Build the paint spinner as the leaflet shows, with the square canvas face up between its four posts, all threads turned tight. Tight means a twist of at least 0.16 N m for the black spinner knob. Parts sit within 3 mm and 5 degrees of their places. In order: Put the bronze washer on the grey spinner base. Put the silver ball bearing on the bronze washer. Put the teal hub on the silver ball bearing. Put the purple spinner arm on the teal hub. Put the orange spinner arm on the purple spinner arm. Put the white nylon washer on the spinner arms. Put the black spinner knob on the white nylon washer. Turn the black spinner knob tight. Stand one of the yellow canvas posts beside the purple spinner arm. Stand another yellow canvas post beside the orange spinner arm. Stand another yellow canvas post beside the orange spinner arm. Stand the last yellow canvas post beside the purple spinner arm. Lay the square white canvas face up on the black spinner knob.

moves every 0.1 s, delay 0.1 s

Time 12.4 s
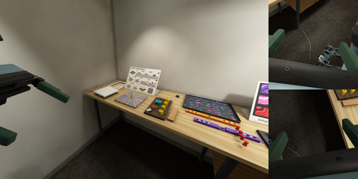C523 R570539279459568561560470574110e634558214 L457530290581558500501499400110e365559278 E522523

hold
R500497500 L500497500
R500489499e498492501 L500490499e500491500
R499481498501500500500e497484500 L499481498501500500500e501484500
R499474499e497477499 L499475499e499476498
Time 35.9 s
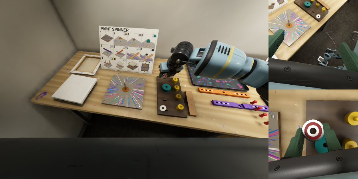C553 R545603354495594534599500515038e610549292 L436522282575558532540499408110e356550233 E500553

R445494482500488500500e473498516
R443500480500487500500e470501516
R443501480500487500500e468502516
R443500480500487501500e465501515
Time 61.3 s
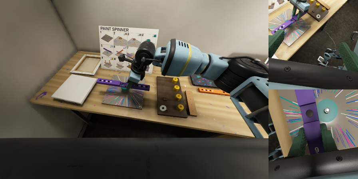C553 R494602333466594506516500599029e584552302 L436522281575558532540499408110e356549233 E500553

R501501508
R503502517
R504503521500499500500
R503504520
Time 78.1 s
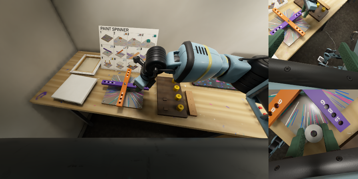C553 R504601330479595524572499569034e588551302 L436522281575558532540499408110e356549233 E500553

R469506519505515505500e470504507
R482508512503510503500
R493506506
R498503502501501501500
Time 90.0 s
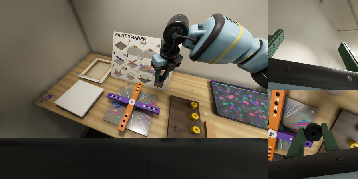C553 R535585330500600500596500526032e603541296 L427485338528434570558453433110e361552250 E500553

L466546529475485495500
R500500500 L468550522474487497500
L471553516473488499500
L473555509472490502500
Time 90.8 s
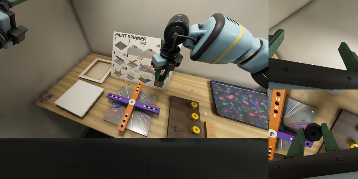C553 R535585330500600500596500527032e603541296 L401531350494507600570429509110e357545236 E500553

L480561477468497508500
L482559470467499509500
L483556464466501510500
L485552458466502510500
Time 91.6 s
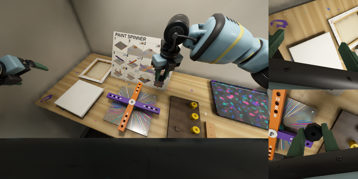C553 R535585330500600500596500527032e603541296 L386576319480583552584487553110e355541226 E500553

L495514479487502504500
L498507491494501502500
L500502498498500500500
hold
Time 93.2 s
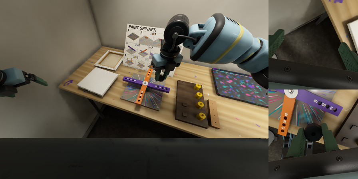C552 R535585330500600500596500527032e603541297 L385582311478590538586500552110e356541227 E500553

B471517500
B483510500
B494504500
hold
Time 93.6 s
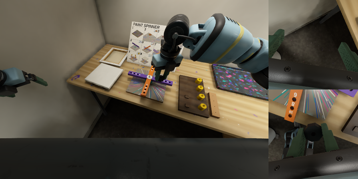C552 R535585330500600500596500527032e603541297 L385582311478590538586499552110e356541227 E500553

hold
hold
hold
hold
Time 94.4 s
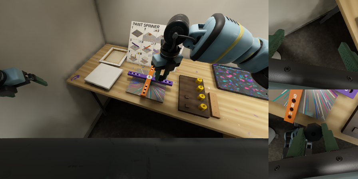C553 R535585331500600500595500530032e603541296 L385582311477590538586500552110e355541226 E500553

R499500516500479500500
R498500522500470500500
R498502527501462500500
R498504530501457500500
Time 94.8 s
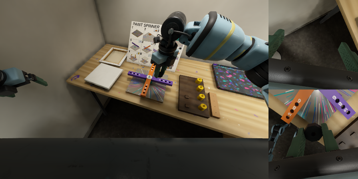C553 R534585338500600499579500561032e599541298 L385582311477590538586500552110e355541226 E500553

R498512532501456500500
R497521532501456500500
R498528529501460500500
R498531525501465500500
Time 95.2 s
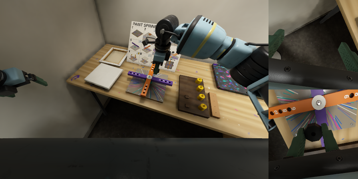C553 R534593353500600500518500598032e590545301 L385582311477590538586500552110e356541226 E500553

R499528517501474500500
R499519511500484500500
R500509506500492500500
hold
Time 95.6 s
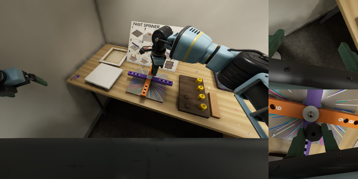C553 R533602359500600499491501600032e585548302 L385582311477590538586500552110e355541226 E500553

R500500500
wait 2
R496501499
R491502498
R487503497
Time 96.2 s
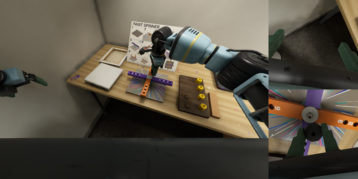C553 R532603359500600500490500600032e584549303 L385582311477590538586500552110e355541226 E500553

R487503497
R491504498
R496506500
R500507500
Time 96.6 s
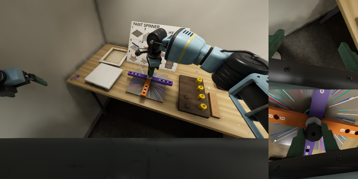C553 R528604358500600500490500600032e581550303 L385582311477590538586500552110e356541226 E500553

R500508500
R500507500
R500506500
hold
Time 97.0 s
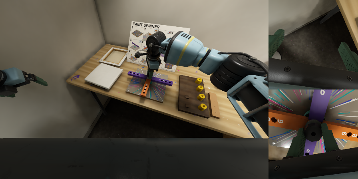C553 R527607358500600500490500600032e581551303 L385582311477590538586500552110e355541226 E500553

hold
hold
R500500500
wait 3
R500501500500522500506
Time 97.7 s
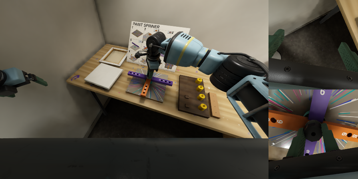C553 R527607358500600500490500600032e581551303 L385582311477590538586500552110e355541226 E500553

R500502500500545500500
R501502500500552500500
R501502500500553500500
R501502500500553500500
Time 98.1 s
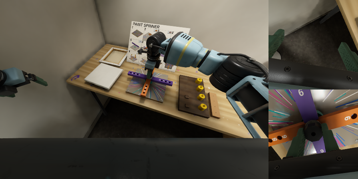C553 R528607358500600500559500581033e581552303 L385582311477590538586500552110e356541226 E500553

R501502500499553500500
R501502500499553500500
R501502500500553500500
R501502499500554500500
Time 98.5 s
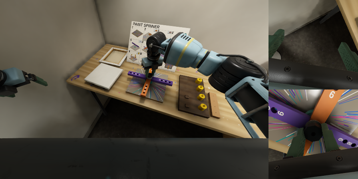C553 R528607359500600501599500514033e581553303 L385582311477590538586500552110e356541226 E500553

R501502499499554501500
R501502499499553501500
R501502499499553501500
R501502498499553501500
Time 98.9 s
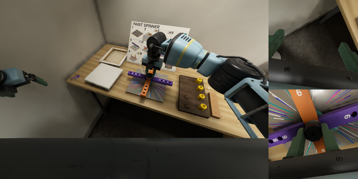C553 R528607358500600500578500438033e581555303 L385582311477590538586500552110e356541226 E500553

R501502498499553500500
R500502498499554500500
R500502498499553501500
R500502498499553501500
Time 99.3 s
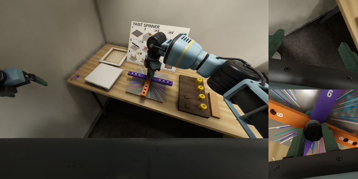C553 R528607358500600501519501402033e581556303 L385582311477590538586500552110e355541226 E500553

R500501498499550500500
R500501499499531500500
hold
R500501499500502500500
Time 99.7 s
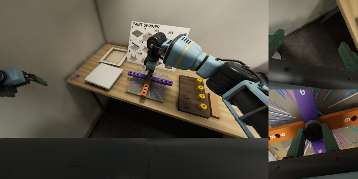C553 R528608358500600501463501407033e581557302 L385582311477590538586500552110e355541226 E500553

hold
hold
R500500500
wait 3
R500500500500500500511
hold
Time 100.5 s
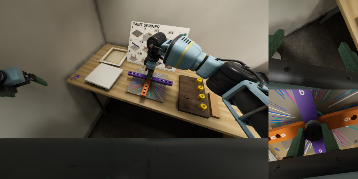C553 R528607358500600501462501407033e581557302 L385582311477590538586500552110e355541226 E500553

hold
hold
R500500500500499500500
R500500500500482500500
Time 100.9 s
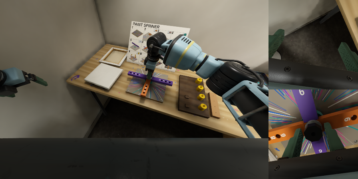C553 R528608358500600501462501407044e581557302 L385582311477590538586500552110e355541226 E500553

R500500500500462500500
R500500500500450500500
R500500500500446500500
R500500501500444500500
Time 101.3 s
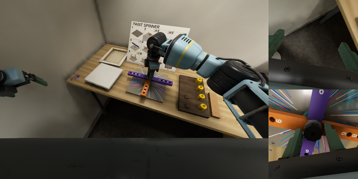C553 R528607358500600500530500405044e581556303 L385582311477590538586500552110e355541226 E500553

R500500501500444500500
R500500500501444500500
R500500500501444500500
R500500501501444499500
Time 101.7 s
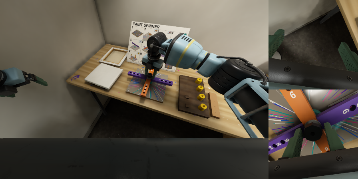C553 R528607358500600500592500460044e582554303 L385582311477590538586500552110e355541226 E500553

R499500501500444499500
R499500500500444500500
R499500500500444500500
R499500500501444500500
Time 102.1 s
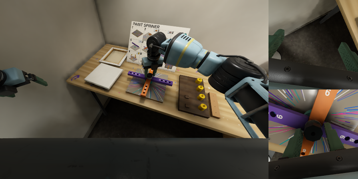C553 R528608358500600500590500543044e581553303 L385582311477590538586500552110e355541226 E500553

R499500500501443500500
R500500499500443500500
R500500499500444500500
R499500499500444500500
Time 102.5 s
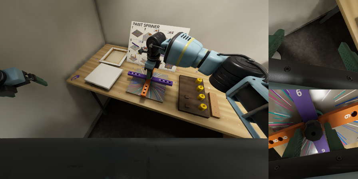C553 R528607358500600500527500596044e581552303 L385582311477590538586500552110e355541226 E500553

R499500499500444500500
R500500500501444500500
R501500500501444500500
R501500499500444499500
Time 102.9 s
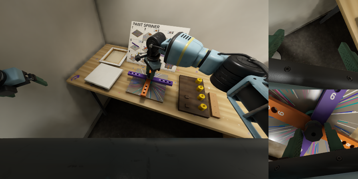C553 R528607358500600500445500583044e582551303 L385582311477590538586500552110e355541226 E500553

R500500499500444499500
R500500500500444500500
R501500500500444500500
R501500500500444500500
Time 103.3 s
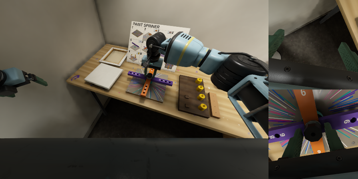C553 R528607358500600500401500513044e582551303 L385582311477590538586500552110e356541226 E500553

R501500499500444500484
R501500500501459500500
R500500500501482500500
R500500500500496500500
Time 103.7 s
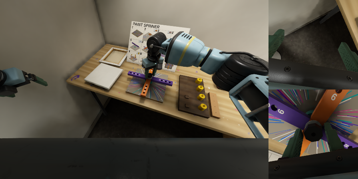C553 R528607358500600501410500456044e582550303 L385582311477590538586500552110e355541226 E500553

hold
hold
hold
R499500500500515500500
R499500500500537500500
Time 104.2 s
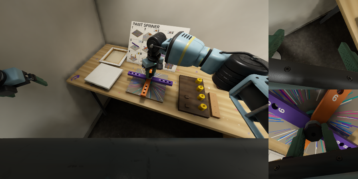C553 R528607357500600500410500456033e582550303 L385582311477590538586500552110e355541226 E500553

R499500500499551500500
R499500500499556501500
R499500500500557501500
R499500501500556501500
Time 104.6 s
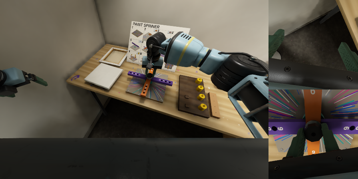C553 R528607357500600500406500533033e582551303 L385582311477590538586500552110e355541226 E500553

R500500501500556501500
R500500501500556501500
R500500501500556501500
R500500501500557501500
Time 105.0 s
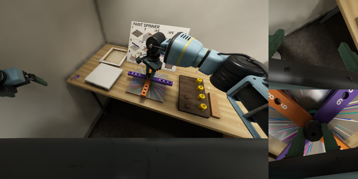C553 R527607358500600500463500593033e581552303 L385582311477590538586500552110e356541226 E500553

R501500501500557501500
R501500500500556500500
R501500500500556500500
R501500500500556500500
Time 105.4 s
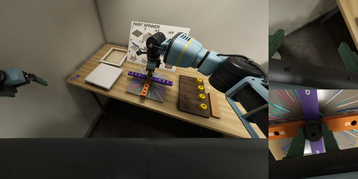C553 R528608358500600500546500589033e581553303 L385582311477590538586500552110e356541226 E500553

R502500500499556500500e500499500
R502500499499557501500
R502500499500557500500
R501500499499556500500
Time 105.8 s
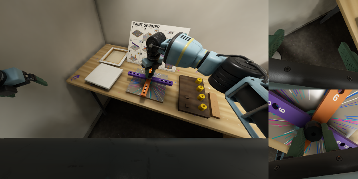C553 R528608358500600501597500523033e581553303 L385582311478590538586500552110e356541226 E500553

R501500498499556501500
R501500498499556501500
R501500498499556501500
R501500498499556501500
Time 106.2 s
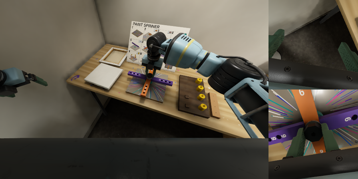C553 R528608358500600501582500442033e581555303 L385582311477590538586500552110e356541226 E500553

R500500498499557501500
R500500498499556501500
R500500498499556501500
R499500498499556501500
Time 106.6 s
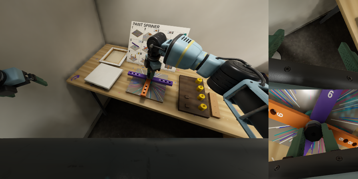C553 R528608358500600500510500400033e581557302 L385582311477590538586500552110e355541226 E500553

R499500498500541500500
R499500499500518500500
hold
hold
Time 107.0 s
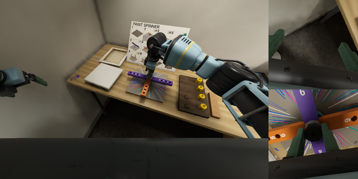C553 R528608358500600501462501407033e581557302 L385582311477590538586500552110e355541226 E500553

R499500499500500500511
hold
hold
hold
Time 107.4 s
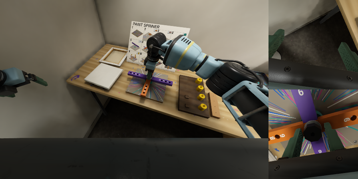C553 R528608357500600501462501407044e581558302 L385582311477590538586500552110e355541226 E500553

R501500501500495500500
R501500501500474500500
R500499501500454500500
R500500501500445500500
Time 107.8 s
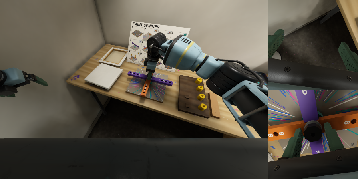C553 R528608358500600500488500401044e581557302 L385582311477590538586500552110e355541226 E500553

R500500500500444500500
R500500500500444500500
R500500501501444500500
R500500501501444500500
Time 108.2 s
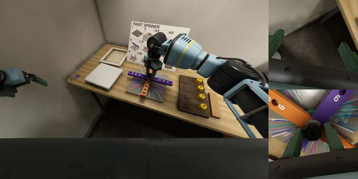C553 R528608358500600500567500426044e581555303 L385582311477590538586500552110e355541226 E500553

R500500501501444500500
R499500501500444499500
R499500500500444499500
R499500500500444500500
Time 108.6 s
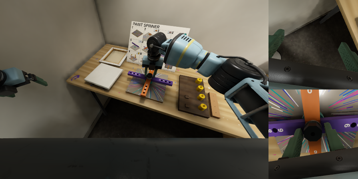C553 R528608358500600500600500501044e581554303 L385582311477590538586500552110e355541226 E500553

R499500500501444500500
R499500499501444500500
R500500499500444500500
R500500500500443500500
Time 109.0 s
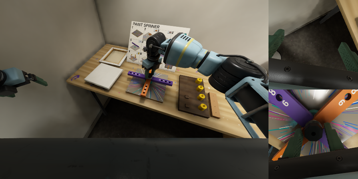C553 R528608358500600500565500576044e581553303 L385582311477590538586500552110e355541226 E500553

R499500500500443500500
R499500499500444500500
R500500499500444500500
R500500499501444500500
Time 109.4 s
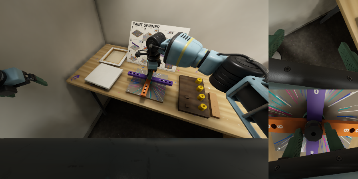C553 R527608358500600500484500599044e581552303 L385582311477590538586500552110e355541226 E500553

R500500499501444500500
R501500500500444500500
R501500500500444500500
R501500500501444500500
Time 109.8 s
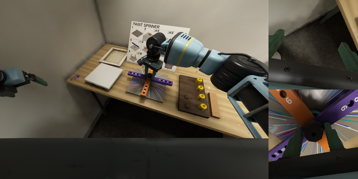C553 R528608358500600500421500562044e582551303 L385582311477590538586500552110e355541226 E500553

R501500499501444499500
R501500499500444499500
R500500500500449500484
R500500500500470500500
